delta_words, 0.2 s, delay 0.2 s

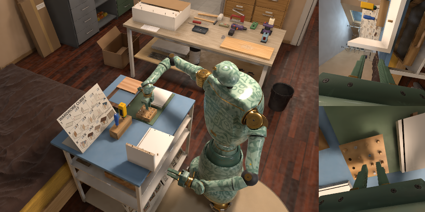R -86 1476 1542, 0 100 0, 48 0 88, 22. L 62 1489 974, -88 -3 48, -5 100 -2, 34. Base. Camera 1562, 0 69 72, 100 0 0

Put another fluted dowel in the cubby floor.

R right 6 down 1 near 4 tipaway 1 cw 1 L right 0 B500500500
